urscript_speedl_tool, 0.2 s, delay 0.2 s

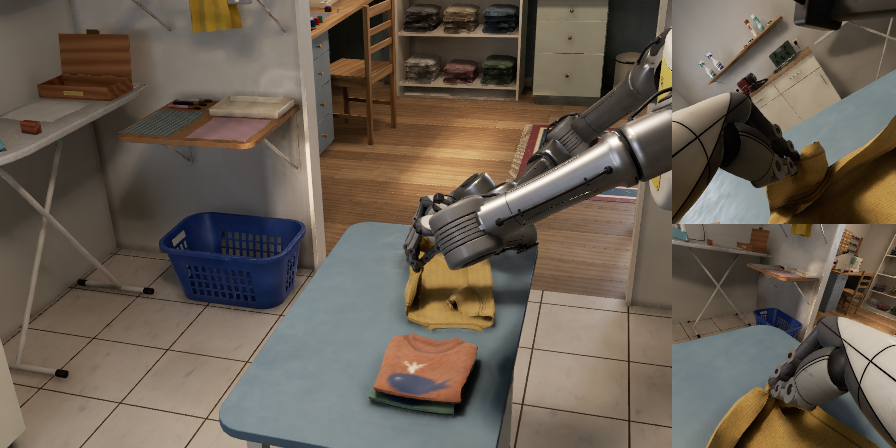R 150 854 1731, -47 88 6, -24 -19 95, 0, tips 17 43 135, 26 52 135, 8 53 136, -11 51 131. L 133 807 1510, -40 91 4, 91 40 -11, 0, tips 17 -43 135, 26 -54 136, 8 -53 135, -11 -51 131. Base. Camera 1703, -2 42 91, 100 5 0

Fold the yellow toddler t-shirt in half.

speedl(in_tool([0.000, 0.000, 0.000, 0.00, 0.00, 0.00]), a=5) # right
rq_move(255) # right
set_thumb([0.000, 0.000, 0.000]) # right
set_index([0.000, 0.000, 0.000]) # right
set_middle([0.000, 0.000, 0.000]) # right
set_ring([0.000, 0.000, 0.000]) # right
speedl(in_tool([0.000, 0.000, 0.000, 0.00, 0.00, 0.00]), a=5) # left
rq_move(255) # left
set_thumb([0.000, 0.000, 0.000]) # left
set_index([0.000, 0.000, 0.000]) # left
set_middle([0.000, 0.000, 0.000]) # left
set_ring([0.000, 0.000, 0.000]) # left
set_base([0.000, 0.000, 0.00])
